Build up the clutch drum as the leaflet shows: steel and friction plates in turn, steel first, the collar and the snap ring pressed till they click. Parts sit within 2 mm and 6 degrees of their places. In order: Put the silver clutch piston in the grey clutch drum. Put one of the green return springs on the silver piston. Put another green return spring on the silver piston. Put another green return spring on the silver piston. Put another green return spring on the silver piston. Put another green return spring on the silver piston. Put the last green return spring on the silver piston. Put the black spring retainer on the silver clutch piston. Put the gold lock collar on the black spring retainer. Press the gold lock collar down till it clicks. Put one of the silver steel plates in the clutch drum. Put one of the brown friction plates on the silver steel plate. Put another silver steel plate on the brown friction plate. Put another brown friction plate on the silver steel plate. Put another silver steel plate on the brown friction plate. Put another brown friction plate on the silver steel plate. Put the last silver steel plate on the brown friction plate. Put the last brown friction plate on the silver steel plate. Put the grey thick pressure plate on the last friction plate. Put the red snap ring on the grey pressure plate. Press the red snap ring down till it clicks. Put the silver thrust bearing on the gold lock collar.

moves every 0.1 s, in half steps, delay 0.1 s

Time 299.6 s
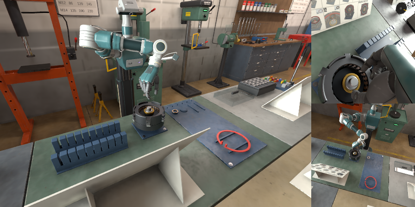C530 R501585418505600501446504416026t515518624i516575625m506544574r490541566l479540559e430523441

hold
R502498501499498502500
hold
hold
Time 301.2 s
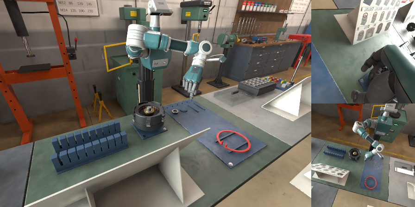C530 R556585419500600500450500413026t515518624i516575625m506544574r490541566l479540559e484522443

B507514500
hold
hold
hold
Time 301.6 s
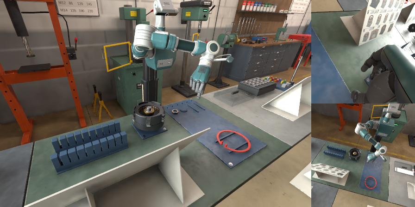C530 R558584419500600500450500413026t515518624i516575625m506544574r490541566l479540559e488522444

hold
hold
hold
hold
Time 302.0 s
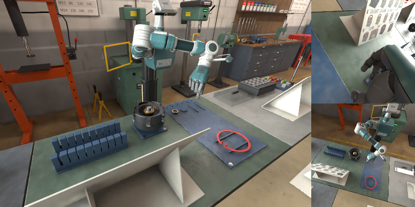C530 R558585419500600500450500413026t515518624i516575625m506544574r490541566l479540559e488522444

hold
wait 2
Ri499501500
Rt500496501i499506502
Rt500487502i499516502
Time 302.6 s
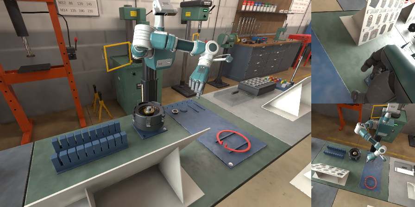C530 R558585419500600500450500413028t515517624i515577625m506544574r490541566l479540559e488522444

Rt500477500i500522500
Rt501475498i501523497
Rt501482497i501516497
Rt500490498
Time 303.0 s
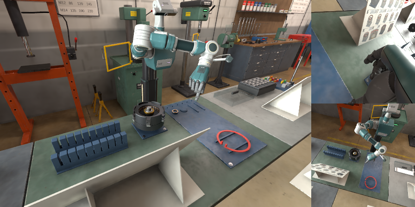C530 R558585419500600500450500413067t515491624i515603624m506544574r490541566l479540559e488522444

hold
hold
R514518482500484500500t500508501i500497501
R527536462500466500500t500512502i499491502
R534548450500458500500t500512501i500489501
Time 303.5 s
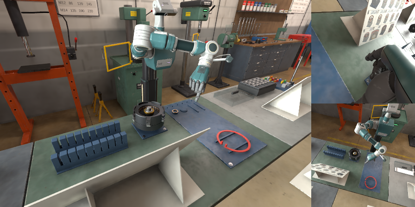C530 R561588415500600500460500408064t515494624i515602625m506544574r490541566l479540559e489524443

R534546448498458501500t500510499i500488501
R534544450498458501500t500510492i500489493
R534544450498456499500t500512485i500488487
R534546450499456498500t501511484i501488483
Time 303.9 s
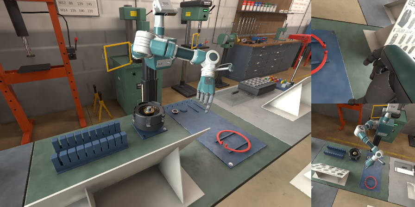C530 R567596406499600500485500401043t515507621i515587622m506544574r490541566l479540559e489531441

R532546448499458498500t500505491i501491488
R534544448498458499500t500505495i500497495
R534544450498458499500t500502500i500499500
R534546450498458501500t501511497i501491497m501500498r500500498l500500498
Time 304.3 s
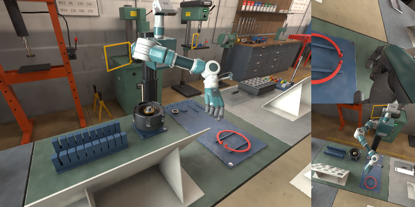C530 R575607394500600500518500402029t516517608i516577608m506544574r490541566l479540559e491539440

R534546450500458500500t500501499i500499499m501500500r500499500l500499500
R534546450499456498500t500508497i501492497m500500498r500500499l500500499
R531542453498460499500t500496500i499504501m500500501r500500501l501500501
R520526472498474499500t500497500
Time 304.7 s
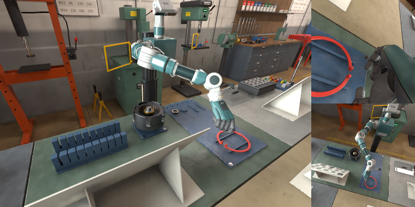C530 R581615385499600501543501410020t516522606i517571606m506544573r490540565l478539559e496548440

R508510492
R502498501
hold
hold
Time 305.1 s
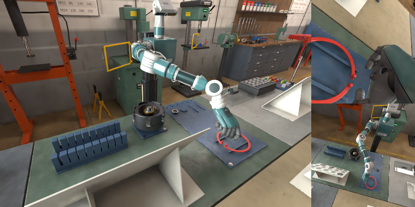C530 R583618382500600500550500413026t516518606i516575607m506544574r490540566l479539559e497550441

R504524501500498500500
R505548497
R505554497
R502540499
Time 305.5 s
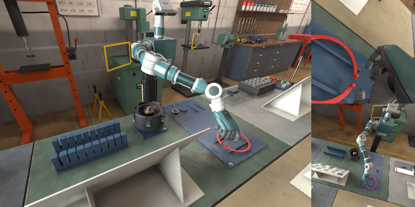C530 R583624381500600501551501414026t516518606i516575607m506544574r490540566l479539559e500555441

R501530502
R499526504
R501516504
R501506504
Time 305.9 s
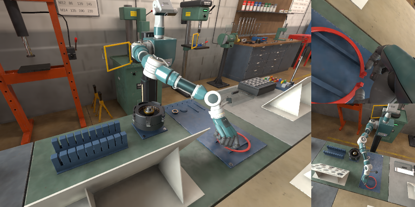C530 R584630381500600500551500414026t516518606i516575607m506544574r490540566l479539559e501558442

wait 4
R499498504
hold
hold
hold
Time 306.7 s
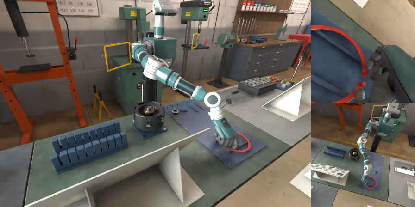C530 R584631381500600500551500414026t516518606i516575607m506544574r490540566l479539559e501558442

R499498504t501505500i501495500
hold
Ri501495500
Ri500495500
Ri500495500
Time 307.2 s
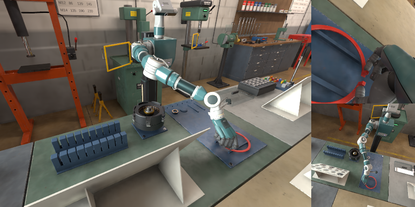C530 R583631381500600500551500414018t517523606i517569607m506544574r490540566l479539559e501558442

Rt500501500i500495500
Rt500503500i500501500
Rt500502500i500499500
Rt501509497i502491496m500500499r500500499l500500499
Rt502518493i504481491m500500497r500500497l500500497
Rt503524488i505476485
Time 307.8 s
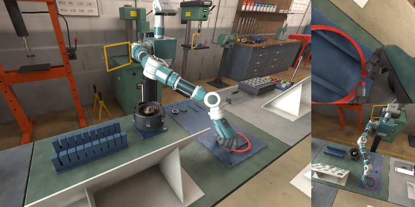C530 R583631381500600500551500414015t517525606i518566608m506544574r490540565l479539559e501558442

Rm500500497r500500497
Rt502526488i503475485m500500497r500500497l501500498
Rm500500497l501501498
Rt503526487m500500497r500500497l501501498
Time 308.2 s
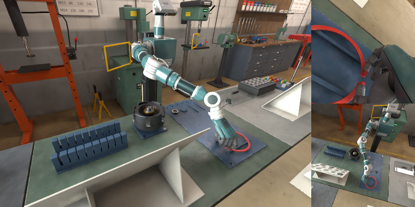C530 R583631381500600500551500414014t517526607i518566608m506544570r490540561l479539556e501558442

Ri505475483m500500497r500500497l500500498
hold
Rm500500497r500501497l500500498
hold
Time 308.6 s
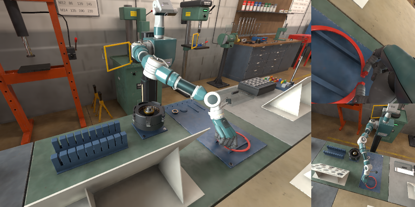C530 R583631381500600500551500414014t517526607i518566608m507544566r490540558l479540553e501558442

R499494502m500500497
R499482502m500501498r499501499l500501499
R501466502
R501458504
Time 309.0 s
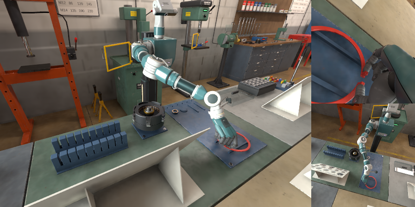C530 R583628381500600500551500414014t517526607i518566608m507545563r490542557l479541552e500556442

R498446507t503526486r500502499l500501499
R497434511
R491420515
R484420519
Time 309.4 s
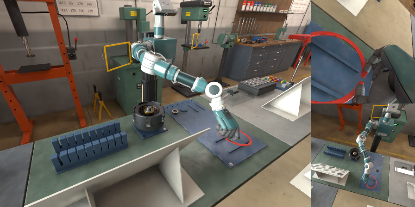C530 R582616382500600500551500414014t518526608i517566608m506545563r490543556l478542551e496549440

R471428524
R452440531
R434450540e417458493
R419454546e404456498
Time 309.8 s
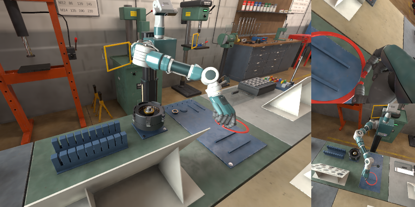C530 R573603387500600499551500414014t518526608i517566608m506545563r490543556l478542551e483540439

R413456547
R412458550
R414458549502500499500
R414458549
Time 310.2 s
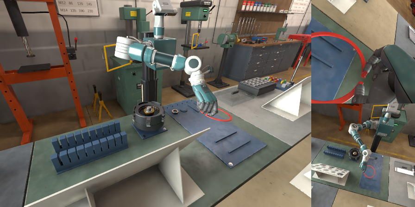C530 R553593398500600499550499414014t518526608i517566608m506545563r490543556l478542551e462533440

R413458547
R415462545
R415466541
R414472535
